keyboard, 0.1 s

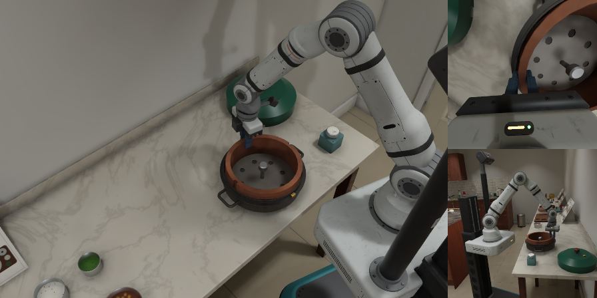R 66 1041 947, 0 100 -1, 47 0 -88, 16. Base. Camera 1128, 0 75 66, 100 0 0

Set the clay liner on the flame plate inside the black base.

> r4 x1
